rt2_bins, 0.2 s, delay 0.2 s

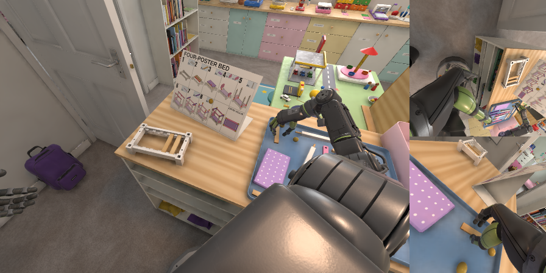R 283 -630 44, -1 0 -100, 81 58 -1, 26, tips 15 27 124, 24 68 126, 6 68 126, -10 40 66, -22 39 59. L 490 201 242, -22 -96 -18, -17 -14 98, 96, tips 15 12 123, 21 -106 124, 4 -106 125, -13 -107 122, -28 -104 102. Base. Head -37 49. Camera 84 -48 618, 52 -39 -76, -61 -80 0

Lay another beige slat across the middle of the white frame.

0 128 128 120 128 128 128 185 128 128 128 128 128 128 128 128 128 128 128 128 128 128 128 128 128 128 128 128 128 0 128 128 128 128 128 128 128 128 128 128 128 128 128 128 128 128 128 128 128 128
